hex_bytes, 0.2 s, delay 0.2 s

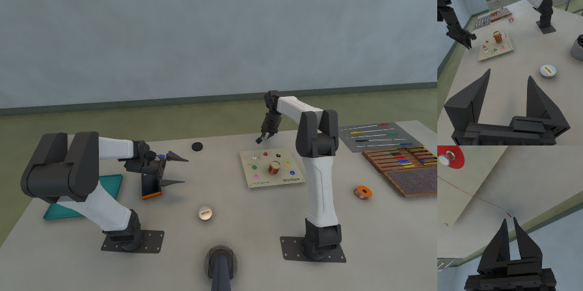R 248 619 632, 11 93 34, -89 -6 45, 15. L -128 516 351, 94 33 2, -13 42 -90, 75. Camera 645, 0 73 68, 100 0 0

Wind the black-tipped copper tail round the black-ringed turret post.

8077FD8097F87F3802CCC800800800800800800000
